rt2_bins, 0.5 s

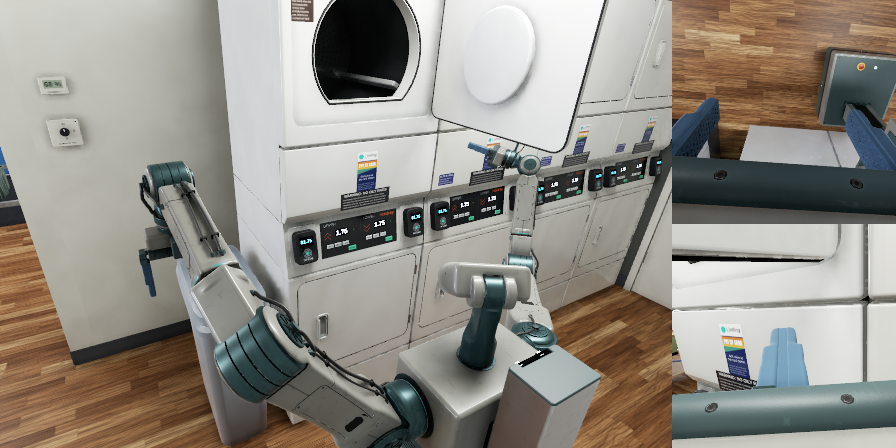R 655 -541 1370, 82 53 21, 55 -83 -3, 0. L 353 529 1274, 0 0 -100, 0 -100 0, 110. Camera -373 591 1726, 79 -44 -43, -48 -88 2

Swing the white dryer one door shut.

0 115 124 187 133 115 134 254 128 128 128 128 128 128 0
